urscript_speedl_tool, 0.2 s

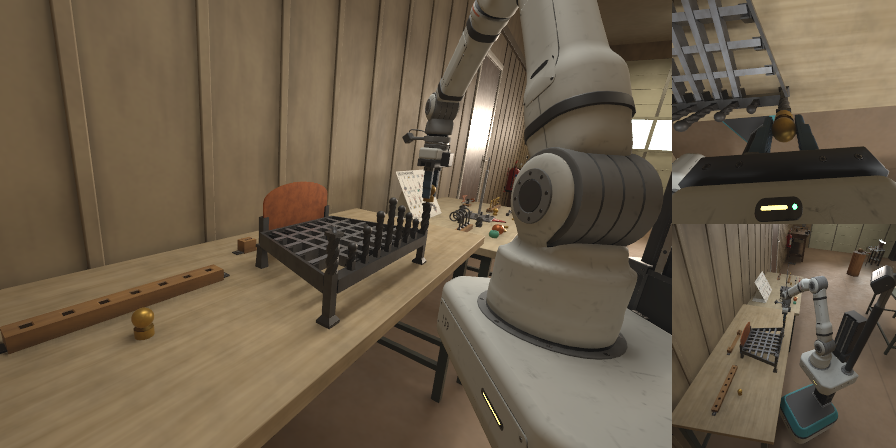R 267 124 861, 0 100 0, 61 0 80, 31. Base. Camera 329, 2 26 97, 100 -7 0

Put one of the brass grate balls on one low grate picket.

speedl(in_tool([0.000, -0.002, 0.007, 0.00, 0.00, 0.00]), a=5)
rq_move(252)
set_base([0.000, 0.000, 0.00])
